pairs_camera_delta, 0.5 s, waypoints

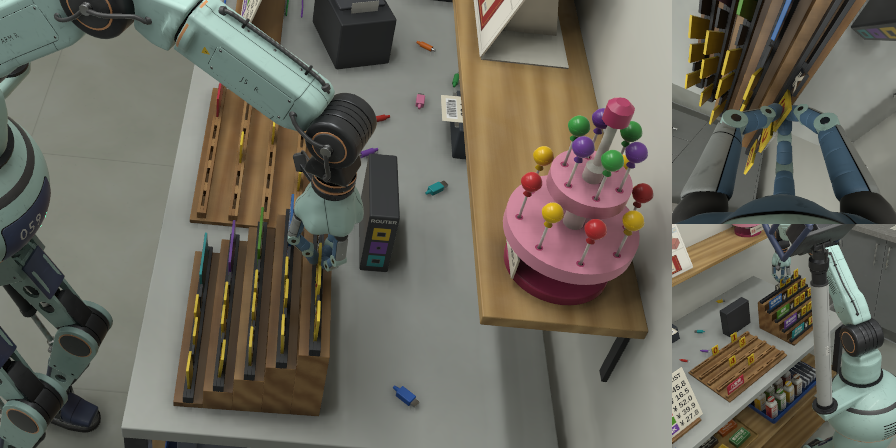R -20 48 1464, -11 67 74, 99 9 6, 0, tips 0 -10 146, 5 4 146, -5 4 145. Base. Camera 2132, 11 -67 -73

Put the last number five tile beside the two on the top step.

position x=+0 y=-2 z=-2 grip=+11 thumb thumb_x=+0 thumb_y=-10 thumb_z=+1 index index_x=+9 index_y=+5 index_z=+1 middle middle_x=-9 middle_y=+5 middle_z=+1
